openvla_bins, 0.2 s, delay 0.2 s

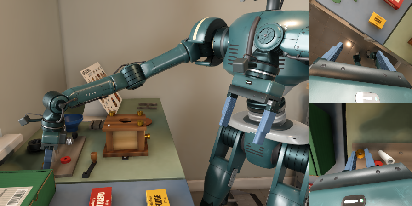R -349 197 780, -21 96 19, -33 -26 91, 25. L 198 61 552, -29 95 14, -39 -25 89, 102. Base. Camera 444, 0 -96 -28

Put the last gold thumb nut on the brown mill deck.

157 100 123 128 73 112 35 128 128 128 128 128 128 236 128 128 128
